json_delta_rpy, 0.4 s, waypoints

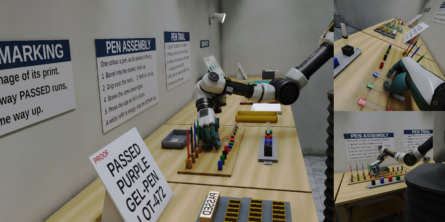R 595 -149 27, -20 27 -94, 60 80 11, 7, tips 15 31 124, 16 62 126, 6 44 74, -10 40 66, -21 39 60. Base. Camera 1095 922 394, -28 -94 -20, -95 30 -5

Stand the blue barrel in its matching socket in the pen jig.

{"arm": {"position": {"x": 0.3, "y": 0.0, "z": 0.6}, "rotation": {"roll": 0.0, "pitch": -0.1, "yaw": 0.0}, "grip": 0.00, "thumb": {"thumb_x": 0.0, "thumb_y": 5.0, "thumb_z": 0.0}, "index": {"index_x": 0.0, "index_y": -6.0, "index_z": 0.0}, "middle": {"middle_x": -0.1, "middle_y": 0.1, "middle_z": -0.3}, "ring": {"ring_x": 0.0, "ring_y": 0.0, "ring_z": -0.1}, "little": {"little_x": -0.1, "little_y": 0.0, "little_z": -0.7}}, "base": {"forward": 0.1, "left": 0.2, "turn_left": 0.0}}
